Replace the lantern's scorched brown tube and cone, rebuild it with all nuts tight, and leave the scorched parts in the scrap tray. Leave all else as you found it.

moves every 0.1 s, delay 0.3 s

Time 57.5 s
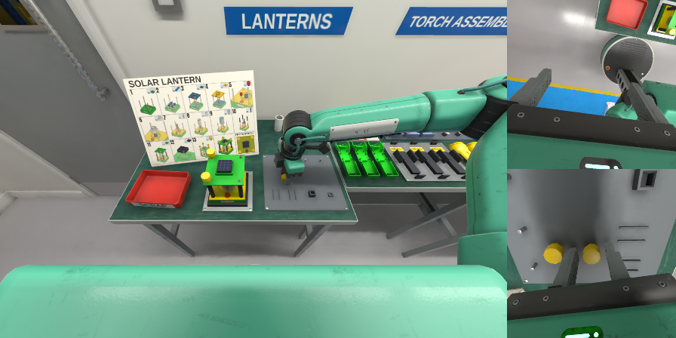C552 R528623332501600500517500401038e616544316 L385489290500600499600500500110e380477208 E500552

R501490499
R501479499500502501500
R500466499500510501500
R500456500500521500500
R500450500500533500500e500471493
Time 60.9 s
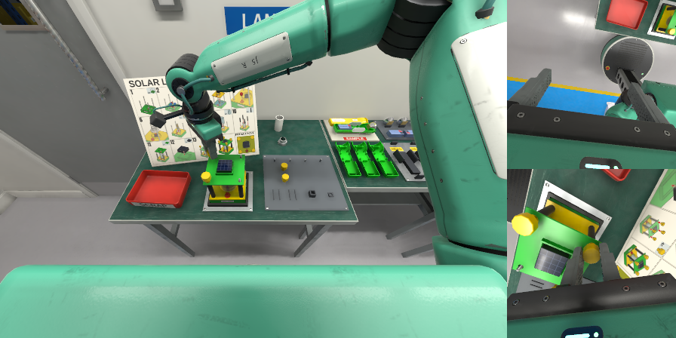C552 R469593334501600500438500579023e556508319 L385489290500600499600500500110e380477208 E500552

R501500499500441500500
R501500499500439500500
R501499499500439500500
R501499499500439500500
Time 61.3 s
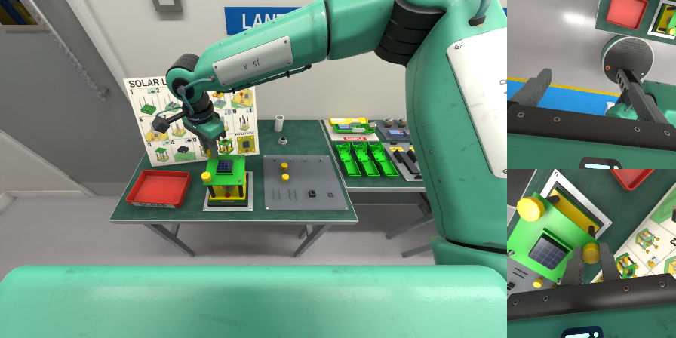C552 R469593334501600501410500544023e558513322 L385489290500600499600500500110e380477208 E500552

R501499499500439499500
R501500499500439499500e501516506
R501500499500440499500
R501500499500440499500
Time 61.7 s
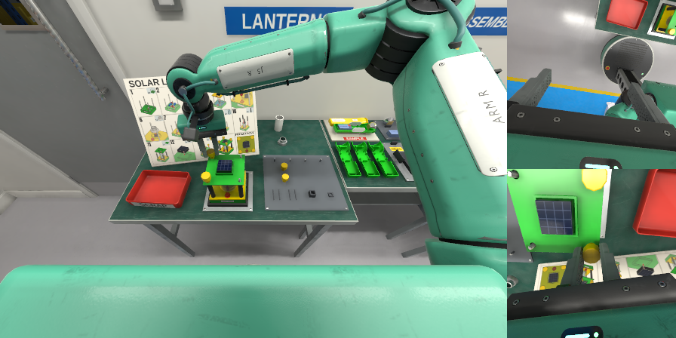C552 R469593333500600501405501467023e560520325 L385489290500600499600500500110e380477208 E500552

R501500499500439499500
R501499499500439500500
R501499499500439500500e500511503
R501499499500439500500
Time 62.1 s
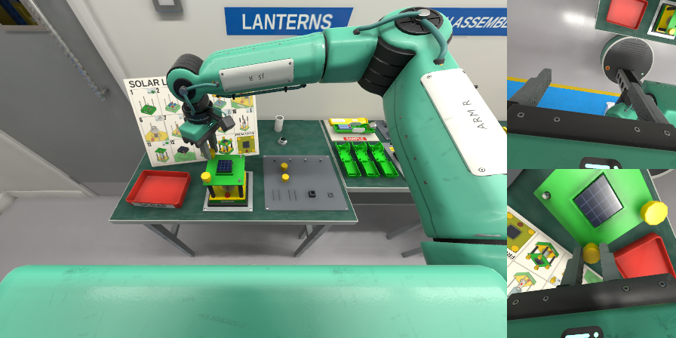C552 R469593333501600501465501406023e561527327 L385489290500600499600500500110e380477208 E500552

R501499499500440500500
R501499499500440500500
R501499499500439500500
R501499499500439500500
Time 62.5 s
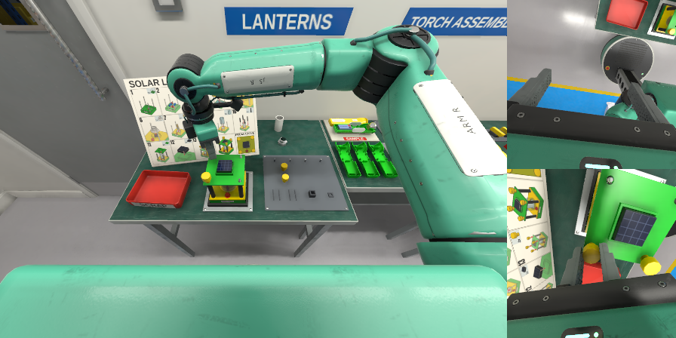C552 R469593334501600501552500414023e561532329 L385489290500600499600500500110e380477208 E500552

R501499499500439500500e499506501
R501499499501439500500
R501499499501439500500
R501500499500440499500
